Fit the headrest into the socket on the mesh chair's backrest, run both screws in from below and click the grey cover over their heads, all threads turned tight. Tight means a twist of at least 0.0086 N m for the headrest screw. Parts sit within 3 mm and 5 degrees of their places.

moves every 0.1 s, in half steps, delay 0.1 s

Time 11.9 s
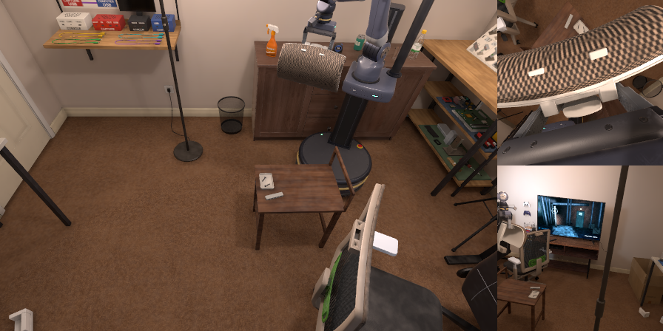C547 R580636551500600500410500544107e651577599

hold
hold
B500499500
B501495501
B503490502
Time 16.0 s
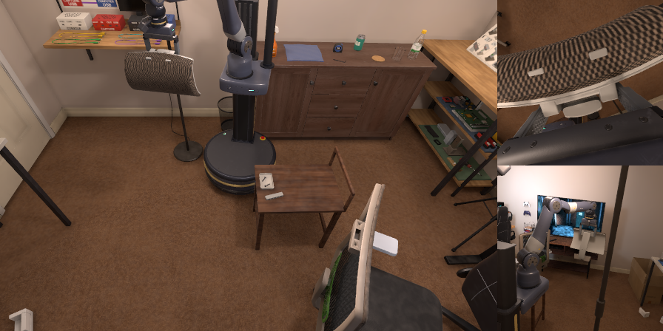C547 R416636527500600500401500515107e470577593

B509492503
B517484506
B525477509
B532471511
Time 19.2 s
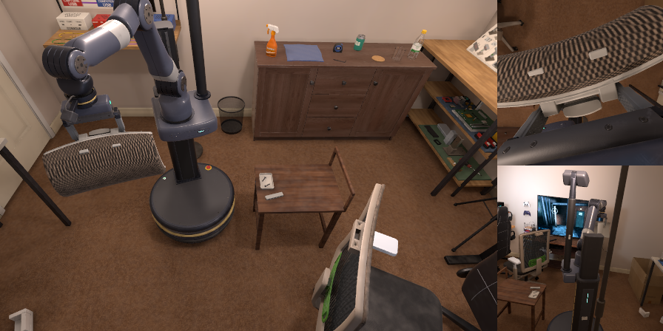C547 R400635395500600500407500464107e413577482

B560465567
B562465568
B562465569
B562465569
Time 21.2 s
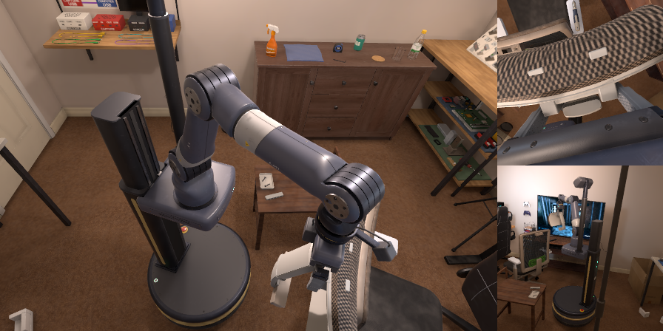C547 R539636309500600500468500405107e481577374

B511493512
B506496507
hold
hold
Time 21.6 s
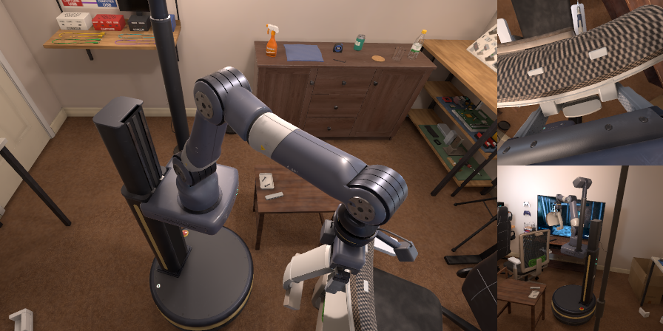C547 R545636309500600500472500404107e487577371

hold
hold
R518498514499502498500
R539500529499504499500
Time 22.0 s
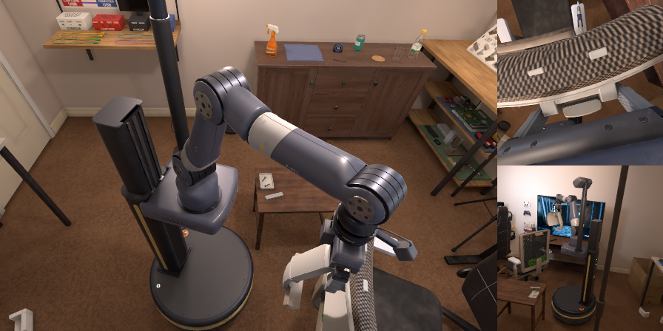C547 R546636309500600500471500404107e487577371

R562502544500506497500
R573504550499508496500
R579504553499510496500
R577504554500510497500
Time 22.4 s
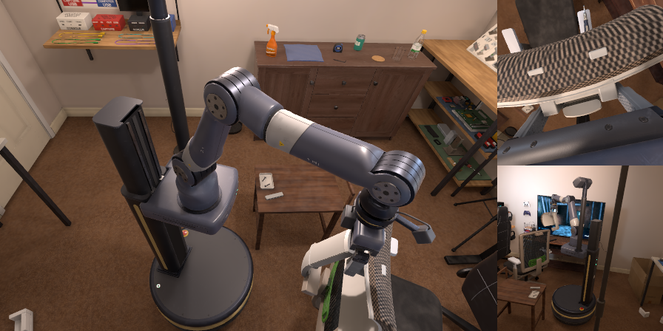C547 R560637319502600499466499406107e492578372

R580504555499508496500
R576506553499508496500
R562504544500506497500
R545500533500504497500
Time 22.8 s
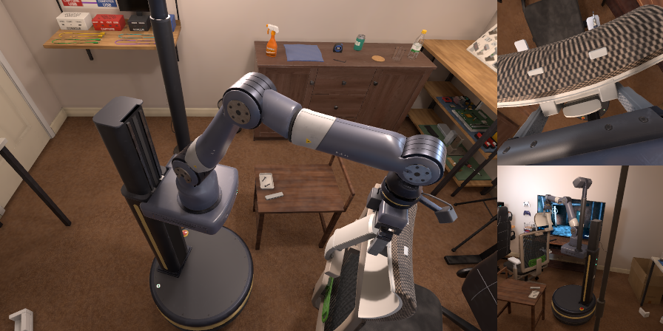C547 R578640330503600498459500409107e501582374

R523496517
hold
hold
hold
hold
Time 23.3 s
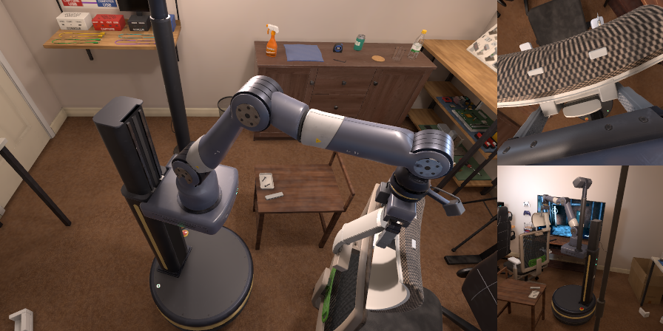C547 R583640333504600498458500409107e505584375

hold
hold
R497494500499502499500
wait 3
R505498517501498499500
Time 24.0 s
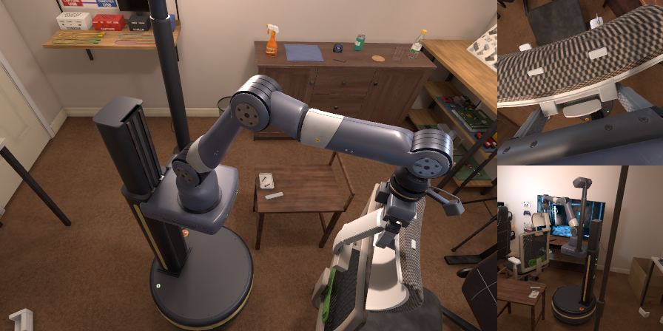C547 R583640333504600498457500410107e505584375

R513502536503498497500
R522504552504500496500
R525504558507500496500
R522504552
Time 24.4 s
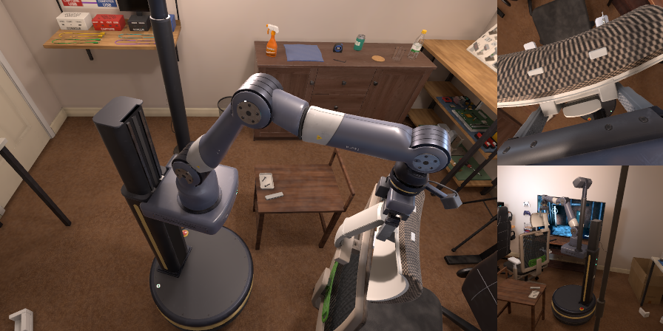C547 R586641340506600500458502409107e506583377

R517504541503498497500
R508500525
R500494506501500499500
hold
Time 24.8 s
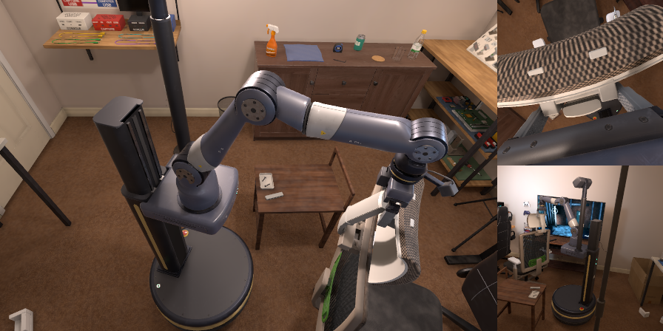C547 R590643349507600503459505409107e507584380

hold
R507496499
R516496500
R523498499
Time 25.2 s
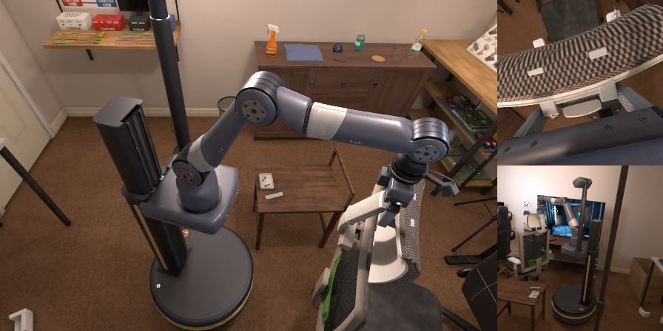C547 R591643349507600503458506409107e508584379

R526496499
R524498497
R520500498
R511502501
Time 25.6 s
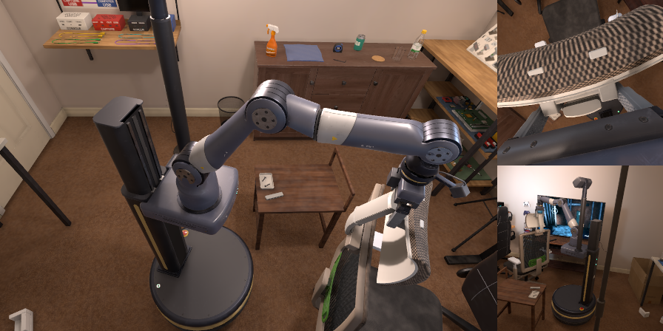C547 R597644348507600503458506409107e514589378

R504502502
R500502500
R499502501
R499502501
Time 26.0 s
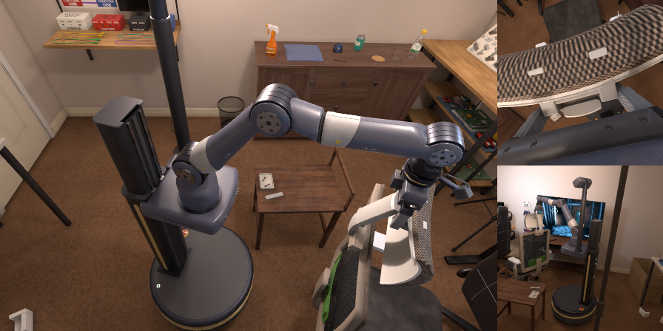C547 R599645348507600503458506409107e516590377

R499500501
R497500500
hold
R497496500
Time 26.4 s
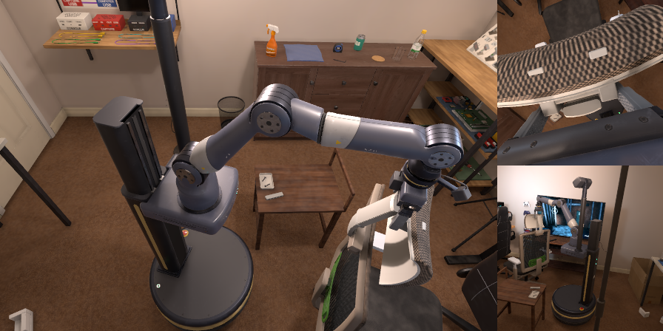C547 R599647349507600503458506409107e516590377

hold
hold
R497496500
R497498500
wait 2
R497496500
R499494499
R500492497500500497500
R502492496
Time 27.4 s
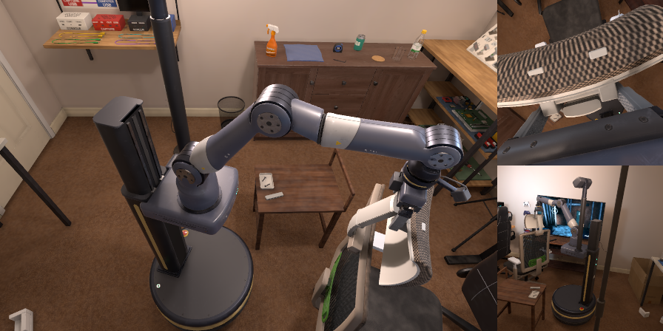C547 R599647348507600503458506409107e516590377

R499494496
R500496494499500499500
hold
R499496499497500497500
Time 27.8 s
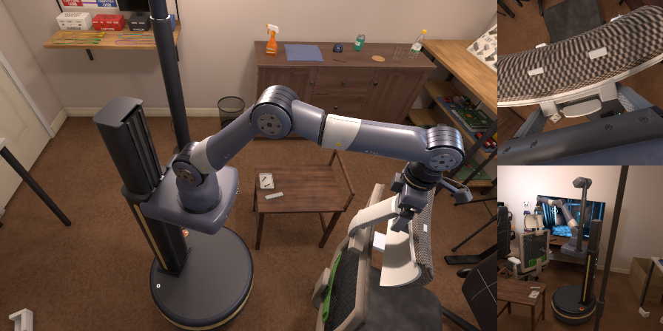C547 R600647348507600503458506409107e516591377

R500498500496500498500
R500500503494500500500
R500500506494500500500
R495496507493500498500
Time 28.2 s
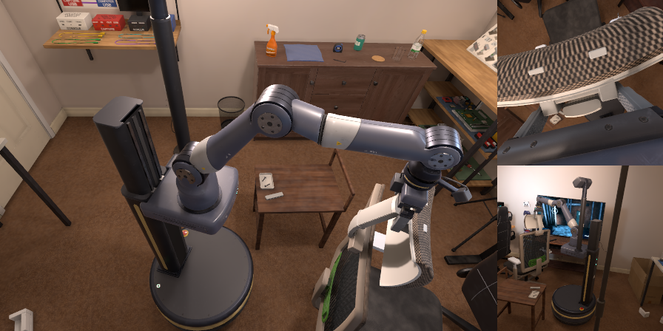C547 R600648348508600501458505409107e516591377

R491496508495500497500
R490496506495500497500
R490496506495500497500
R490496506495500497500
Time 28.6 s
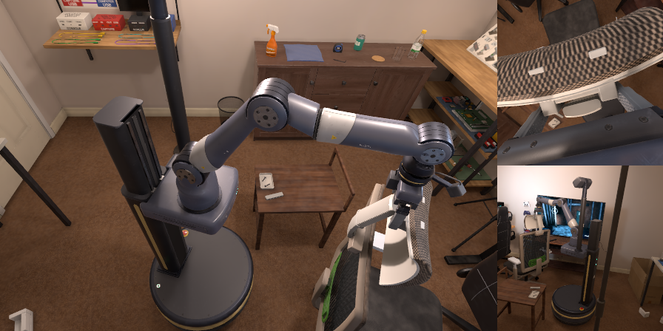C547 R599648350510599498458502409107e514588380

R490496506496500496500
R488496505497500497500
R488496505497500497500
R488498508496500496500
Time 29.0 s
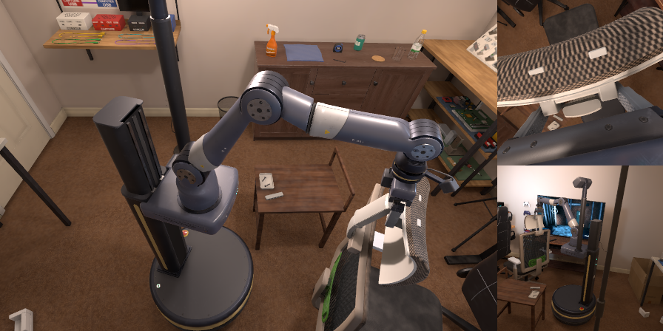C547 R598649351513599495458501409107e510585382

R490498506496500496500
R490498506496500496500
R491498505496500496500
R490498504496500496500
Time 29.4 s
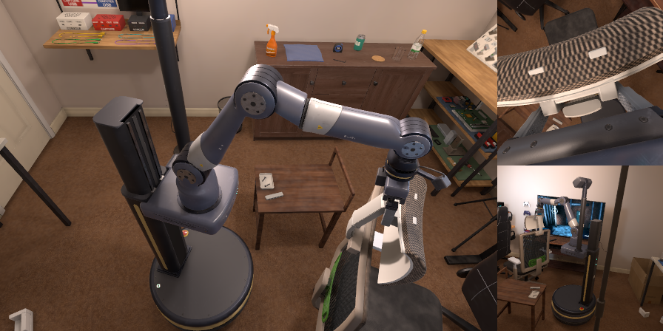C547 R596650353517598492458500409107e507582383

R490500504499500496500
R491502502499500496500
R491504502
R494504502499500499500
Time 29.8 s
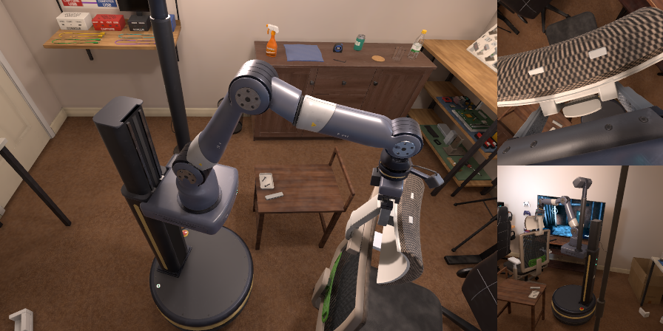C547 R595651353519598491458500409107e504580385

R494502502
R496502501
R494500500
hold
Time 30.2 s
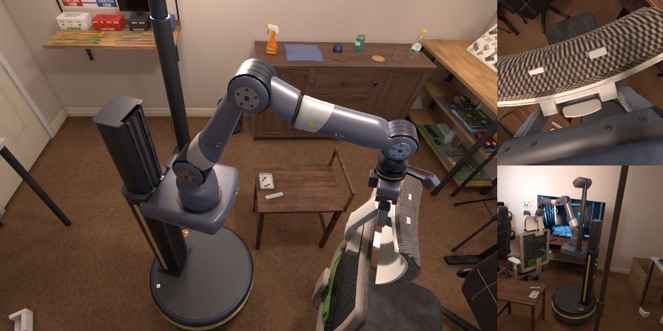C547 R594653354520597490458499409107e503580385

R497498500
hold
hold
R497494500
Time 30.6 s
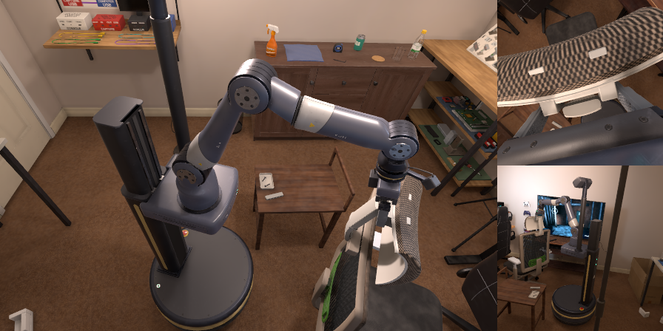C547 R594653353520598490458500409107e503580385

hold
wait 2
R497500500500500500510
R497502500
hold
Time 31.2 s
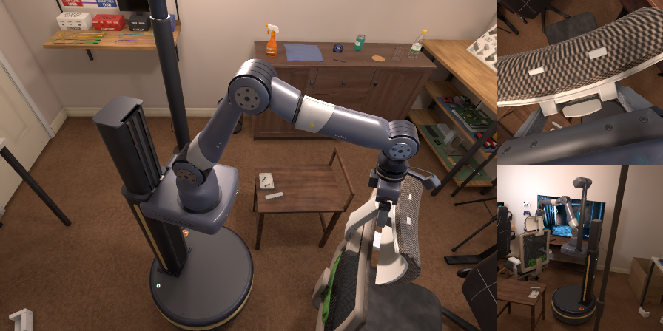C547 R595653353520598490458500409110e503580385

R497498500
R496488501
R491476502
R490464504
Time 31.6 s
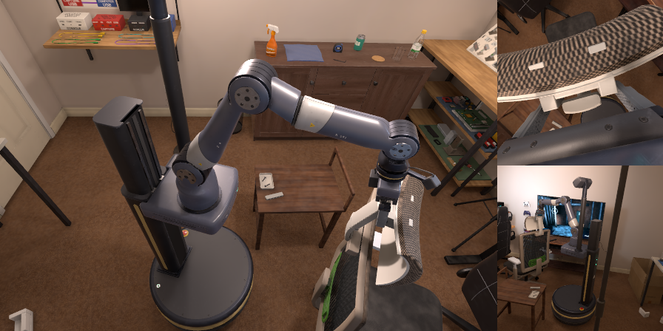C547 R594652353520598490458499409110e503580385

R486454505500500497500
R480444510
R465440518
R435462538
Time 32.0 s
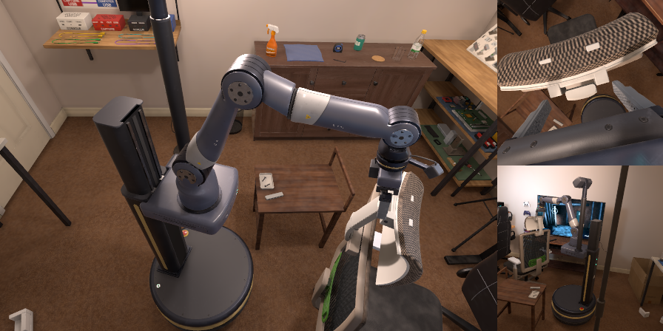C547 R592642355521597490458500409110e499577387

R407492564499496501500
R406520590497476503500
R423538606496454501500
R441546611492436499500
